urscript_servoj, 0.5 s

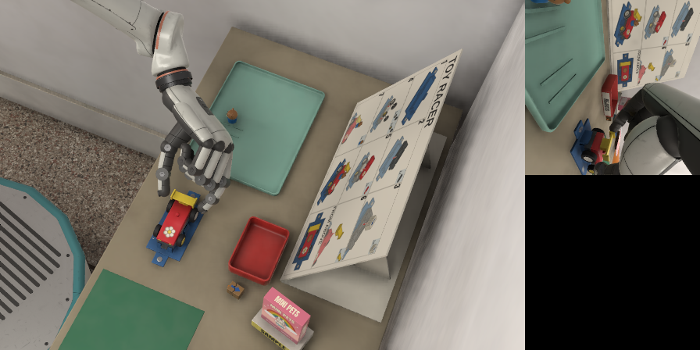R joints 32 40 105 127 -80 -80, 355 -466 58, -77 -24 -58, 27 -96 4, 36, tips 21 27 176, 22 106 178, 9 62 103, -14 59 90, -31 56 81. Torso joints 460. Camera -96 -945 1328, 40 28 -88, 64 -77 5
servoj([0.5588, 0.6914, 1.8375, 2.2249, -1.4035, -1.3943])
rq_move(188)
set_thumb([0.021, 0.027, 0.176])
set_index([0.022, 0.106, 0.178])
set_middle([0.009, 0.062, 0.103])
set_ring([-0.014, 0.059, 0.090])
set_little([-0.031, 0.056, 0.081])
set_torso([0.460])

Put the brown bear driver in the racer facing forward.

servoj([0.5278, 0.5840, 1.9355, 2.1078, -1.3216, -1.4508])
set_thumb([0.020, 0.027, 0.176])
set_middle([0.008, 0.062, 0.105])
set_ring([-0.014, 0.057, 0.094])
set_little([-0.030, 0.056, 0.084])
